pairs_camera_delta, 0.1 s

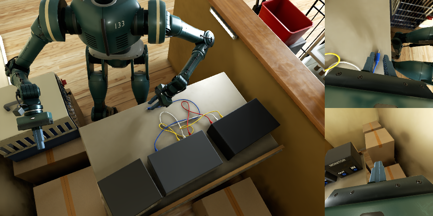R -457 143 860, 23 97 -3, -96 22 -19, 0. L -58 -15 1209, -66 51 55, -30 -85 43, 26. Base. Camera 1834, 6 -47 -88

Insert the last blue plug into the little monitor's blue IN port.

R: position x=+0 y=+0 z=+0 grip=+1 | L: position x=-3 y=+9 z=+14 rotation rx=+0.1 ry=-0.1 rz=-0.2 | base forward=+0 left=+0 turn_left=+0.0
